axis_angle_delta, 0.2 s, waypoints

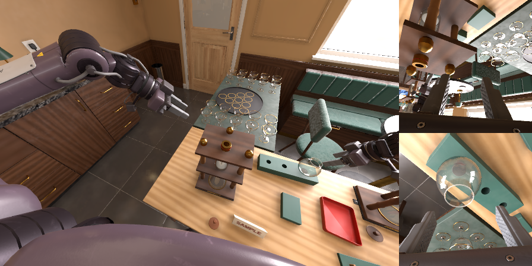R 534 -501 226, 26 24 -94, -65 76 1, 76. L 480 138 444, 24 -66 -71, 94 34 0, 40. Base. Head 11 49. Camera 132 13 746, 64 13 -76, 19 -98 0

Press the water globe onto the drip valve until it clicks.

right position: 0.8 -0.7 -2.1; rotation: -0.55 -0.12 -0.83 0.6
left position: 0.0 0.0 0.0; rotation: -0.98 0.13 -0.15 0.1
base: 0.0 0.0 0.0
